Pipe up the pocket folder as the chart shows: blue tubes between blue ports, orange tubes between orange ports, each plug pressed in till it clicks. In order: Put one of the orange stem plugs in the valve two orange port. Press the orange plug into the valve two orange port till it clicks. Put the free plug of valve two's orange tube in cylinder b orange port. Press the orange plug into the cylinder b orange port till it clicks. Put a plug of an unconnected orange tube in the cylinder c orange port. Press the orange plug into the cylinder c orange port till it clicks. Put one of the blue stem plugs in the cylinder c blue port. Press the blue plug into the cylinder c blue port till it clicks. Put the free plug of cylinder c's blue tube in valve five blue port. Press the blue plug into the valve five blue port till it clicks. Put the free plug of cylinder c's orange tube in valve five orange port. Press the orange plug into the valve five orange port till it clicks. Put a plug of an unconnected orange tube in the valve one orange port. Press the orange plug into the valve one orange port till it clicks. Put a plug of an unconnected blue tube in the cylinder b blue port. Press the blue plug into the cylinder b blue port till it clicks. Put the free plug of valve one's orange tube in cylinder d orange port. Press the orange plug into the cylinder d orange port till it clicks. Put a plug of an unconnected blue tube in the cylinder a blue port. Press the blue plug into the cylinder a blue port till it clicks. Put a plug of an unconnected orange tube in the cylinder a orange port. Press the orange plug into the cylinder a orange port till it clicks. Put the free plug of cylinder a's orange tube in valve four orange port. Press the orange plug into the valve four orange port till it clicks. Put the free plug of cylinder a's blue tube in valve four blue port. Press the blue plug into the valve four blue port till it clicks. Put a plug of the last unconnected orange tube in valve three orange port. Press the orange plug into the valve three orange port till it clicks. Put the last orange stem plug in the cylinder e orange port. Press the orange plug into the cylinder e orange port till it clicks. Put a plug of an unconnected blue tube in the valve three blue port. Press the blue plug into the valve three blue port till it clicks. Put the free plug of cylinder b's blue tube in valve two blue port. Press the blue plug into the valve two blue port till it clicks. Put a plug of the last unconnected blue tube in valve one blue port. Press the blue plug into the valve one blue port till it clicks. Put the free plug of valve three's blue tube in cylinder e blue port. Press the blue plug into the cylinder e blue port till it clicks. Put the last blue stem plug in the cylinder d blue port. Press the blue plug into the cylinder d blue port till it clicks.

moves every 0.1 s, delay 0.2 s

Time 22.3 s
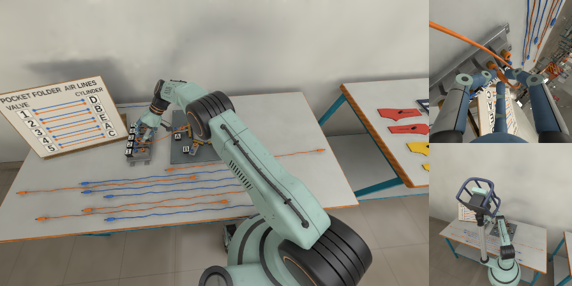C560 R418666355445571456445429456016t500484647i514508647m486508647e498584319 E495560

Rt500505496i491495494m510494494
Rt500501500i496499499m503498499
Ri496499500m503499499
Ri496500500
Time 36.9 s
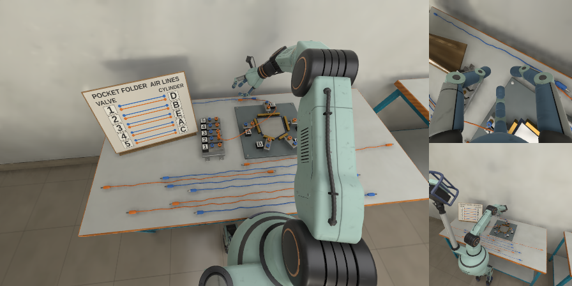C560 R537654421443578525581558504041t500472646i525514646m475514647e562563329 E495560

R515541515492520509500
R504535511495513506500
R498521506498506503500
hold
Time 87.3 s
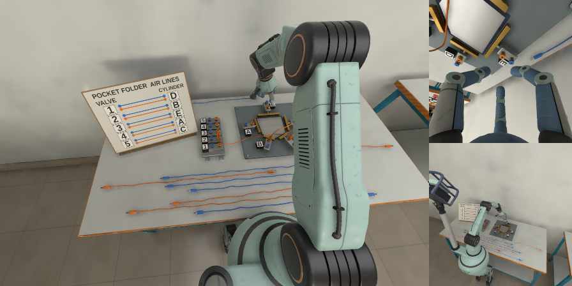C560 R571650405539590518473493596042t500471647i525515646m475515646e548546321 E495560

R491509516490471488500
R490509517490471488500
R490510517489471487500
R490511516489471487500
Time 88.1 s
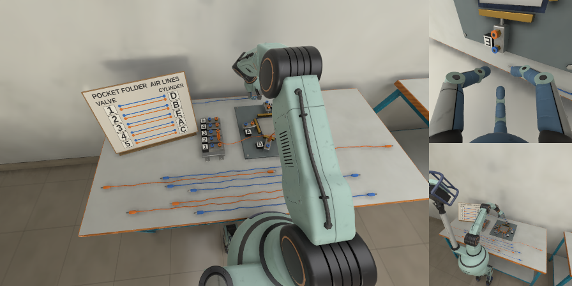C560 R563659420549582529415540534042t500471647i525515646m475515646e541561328 E495560

R494520516488473485500
R496523515488474484500
R499528514489477485500
R503530511490481487500
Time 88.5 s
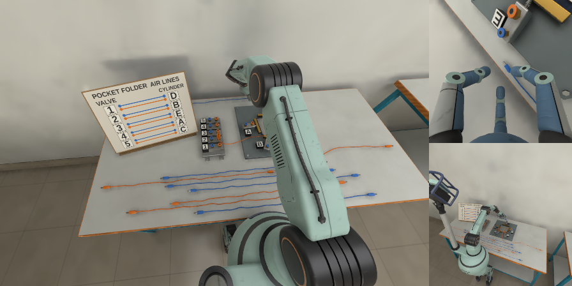C560 R560666428554577535421561488042t500471647i525515646m475515646e537573332 E495560

R503519506494489492500
hold
R500500500
hold
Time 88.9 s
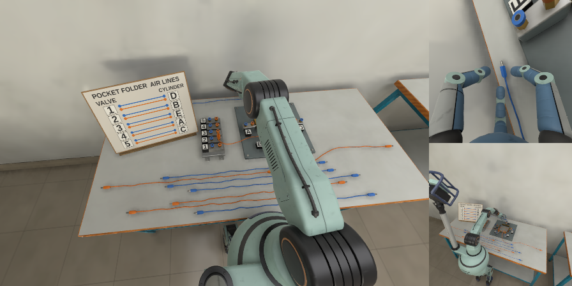C560 R561677432557572539440569459042t500471647i525515646m475515646e536586334 E495560

R501501501
R504506504
R507511506
R509512507
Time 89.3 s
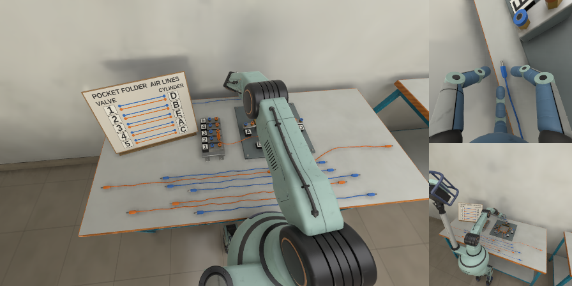C560 R561677433557572539441570459042t500471647i525515646m475515646e536587334 E495560

R509511506t500506500i496497500m505497500
R506509504t500512500i490494500m510494500
R503507502t500512500m510494500
R501505501t500512500i490494500m510494500
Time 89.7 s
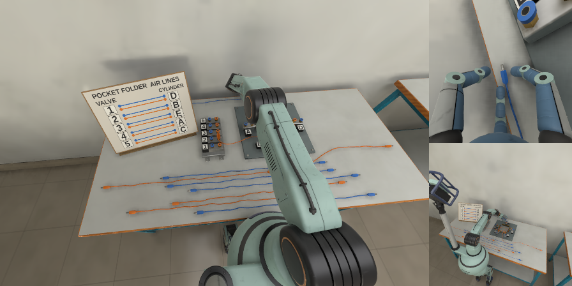C560 R564682435557572539441569459041t500472647i524514646m475514646e538594335 E495560

R500504501t500505500i496498500m505498500
R500503500t500503500i500501500m501501500
Rt500502498i495499498m505499498
Rt500503498i494499497m506499497
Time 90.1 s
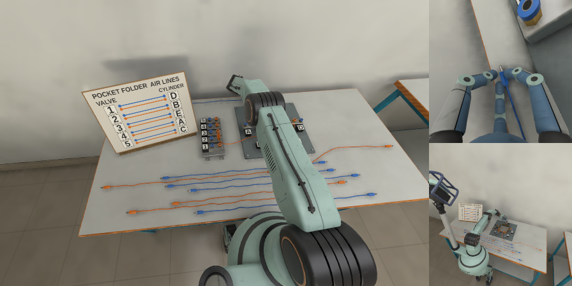C560 R565684436557572539441570460015t500486647i515507647m485507647e538597336 E495560

Rt500505498i492498497m508498497
Rt500503499
hold
hold
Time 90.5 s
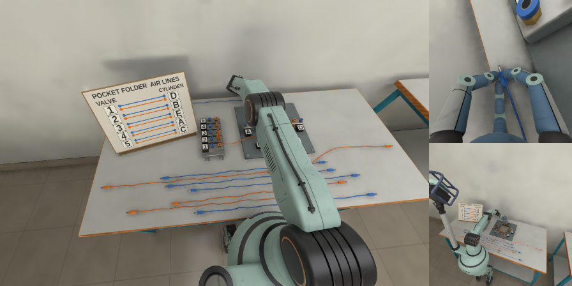C560 R565684436557572539441570460011t500489645i514505645m486505645e538597335 E495560

R500496500
R500491500
R500486501
R500485500t500502499i495499498m505499498
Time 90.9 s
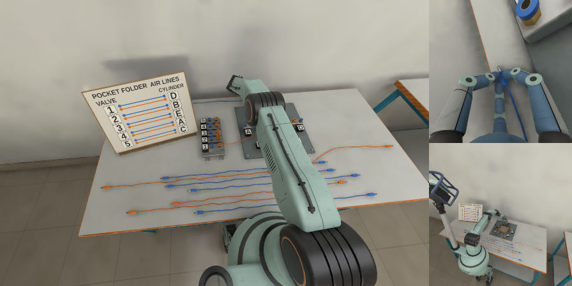C560 R565684436557572539441570460007t500491644i512505645m488505645e538597335 E495560

R500491500t500503499i494498498m506498498
R500497500t500503499i493497497m507498497
Rt500503499i491497496m508497496
Rt500504498i490496495m509496495
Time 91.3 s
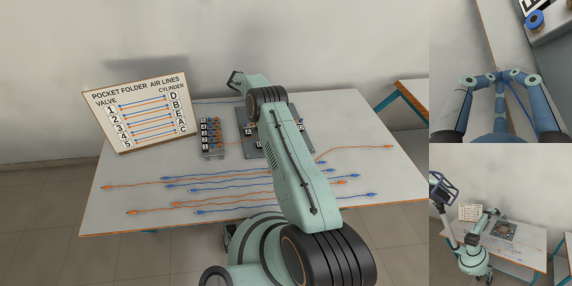C560 R565678436557572540441570460005t500492644i511505645m490504644e538592335 E495560

Rt500504498i489496495m510496495
R500499500t500505498i488496494m511496494
R503489498t500505497i487495493m513495493
R508476496t500506497i486495492
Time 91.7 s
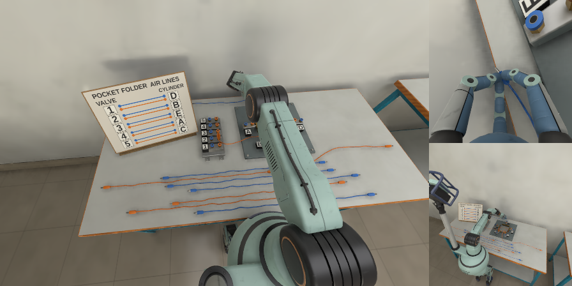C560 R565679436557572539441570460003t500494643i511504645m490503644e538592335 E495560

R515463489500501504500t500506496i485494491m515494491
R522456482498502509500t500507496
R529454475497504514500i483493490m516493490
R533457469497506518500t500508495i483493489m517493489
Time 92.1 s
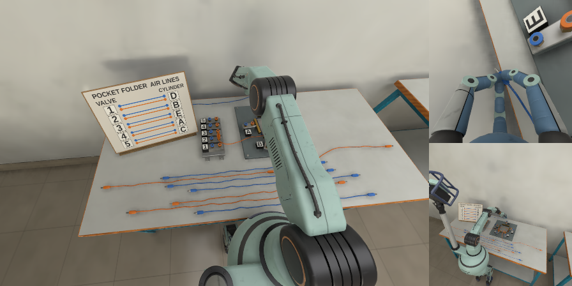C560 R568669433556573539439568460002t500495643i511503645m490503645e541579334 E495560

R535461465496506521500
R538464462495507524500
R539470459495508526500
R539475457495508527500
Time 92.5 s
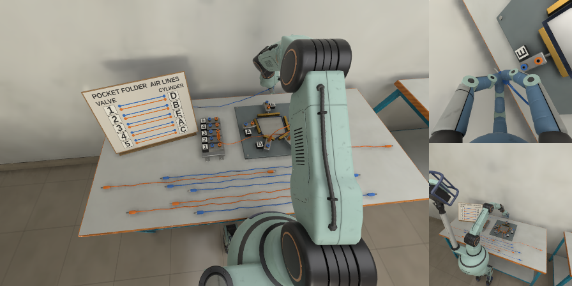C560 R581651420539586533422550463001t500495643i511503645m490503644e553552325 E495560

R538481454495508529500
R537487452495508530500
R537493451495508530500
R536497451495508530500t500507496
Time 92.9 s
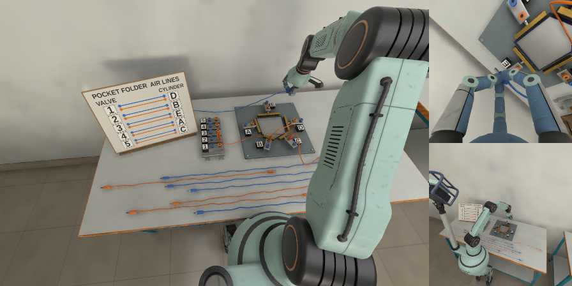C560 R597640401505597525405513472001t500496643i511503645m490503644e570537312 E495560

R536499449495508530500
R535501448496507528500
R534502446496507527500
R533503446496507526500
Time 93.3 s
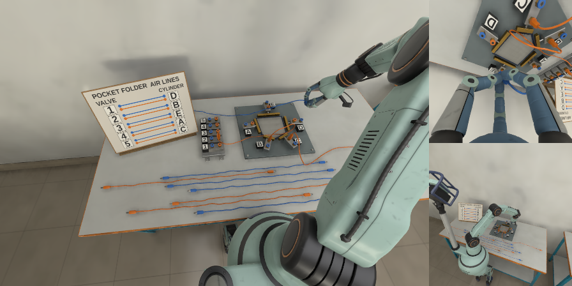C560 R610638378466592521406469484001t500496643i511503645m490503644e588536304 E495560

R531504446496506523500
R530505446496505520500
R526505450497504516500
R522505456498503511500
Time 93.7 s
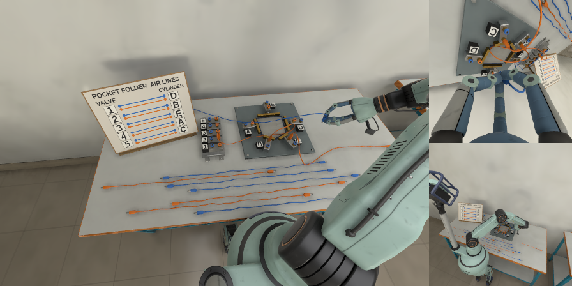C560 R623639354437574523424436496001t500496643i511503645m490503644e606543295 E495560

R517503464499501506500
R512502473
R507501485
R502501496
